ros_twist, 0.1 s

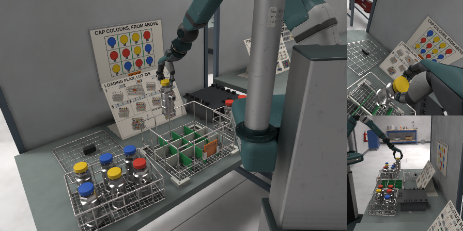R 434 423 1080, -3 3 -100, 73 68 0, 37, tips 16 20 124, 24 73 125, 7 71 125. Base. Camera -559 307 1443, 88 9 -46, 7 -100 -6

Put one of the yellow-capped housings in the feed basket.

twist: {linear: {x: 0.006, y: -0.013, z: -0.121}, angular: {x: 0.00, y: -0.01, z: -0.09}}
gripper: {position: 0.023}
thumb: {thumb_x: 0.000, thumb_y: 0.000, thumb_z: 0.000}
index: {index_x: 0.000, index_y: 0.000, index_z: 0.000}
middle: {middle_x: 0.000, middle_y: 0.000, middle_z: 0.000}
cmd_vel: {linear: {x: 0.000, y: 0.000}, angular: {z: 0.00}}
